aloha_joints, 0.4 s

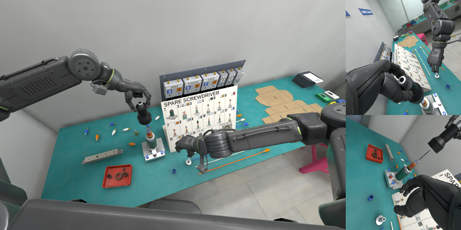R joints 83 40 -118 133 31 -45 56, 343 -27 166, 0 0 -100, 50 87 0, 31, tips 13 18 105, 20 61 105, 5 61 105, -8 34 56, -18 33 50. L joints 81 65 -75 120 103 -60 2, 430 145 350, -20 -14 -97, -58 82 0, 31, tips 13 -17 104, 20 -60 105, 5 -60 105, -8 -35 48, -18 -34 44. Torso joints 787. Base. Head 4 52. Camera 128 6 700, 61 5 -79, 8 -100 0
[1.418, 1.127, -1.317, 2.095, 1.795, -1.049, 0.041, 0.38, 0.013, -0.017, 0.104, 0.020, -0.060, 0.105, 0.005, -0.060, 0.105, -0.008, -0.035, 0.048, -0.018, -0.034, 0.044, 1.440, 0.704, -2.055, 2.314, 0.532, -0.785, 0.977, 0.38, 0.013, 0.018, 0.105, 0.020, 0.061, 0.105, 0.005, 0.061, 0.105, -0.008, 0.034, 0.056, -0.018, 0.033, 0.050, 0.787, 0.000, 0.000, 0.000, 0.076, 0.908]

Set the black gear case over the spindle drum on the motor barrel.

[1.379, 1.173, -1.393, 2.275, 1.333, -0.974, 0.675, 0.19, 0.014, -0.031, 0.101, 0.019, -0.052, 0.103, 0.005, -0.053, 0.103, -0.009, -0.035, 0.048, -0.017, -0.034, 0.043, 1.440, 0.704, -2.055, 2.315, 0.532, -0.786, 0.977, 0.38, 0.013, 0.018, 0.105, 0.020, 0.061, 0.105, 0.005, 0.061, 0.105, -0.008, 0.034, 0.056, -0.018, 0.033, 0.050, 0.787, 0.000, 0.000, 0.000, 0.077, 0.907]
